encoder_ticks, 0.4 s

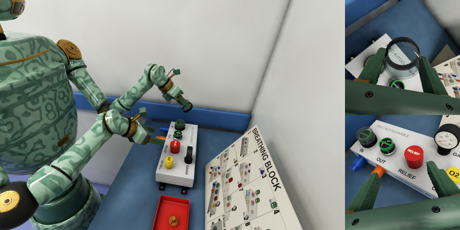R joints 62 17 -75 103 43 -67 -118, 518 85 1022, 60 56 -57, 68 -73 0, 75. L joints 42 -14 10 103 116 115 164, 602 278 1079, 64 23 -73, 57 -79 25, 53. Torso joints 384. Camera 665 -446 1474, -14 83 -53, 98 19 5
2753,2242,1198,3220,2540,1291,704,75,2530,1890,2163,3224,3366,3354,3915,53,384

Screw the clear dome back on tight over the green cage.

2743,2313,1196,3285,2549,1333,670,75,2599,1907,2123,3072,3220,3560,3941,43,385
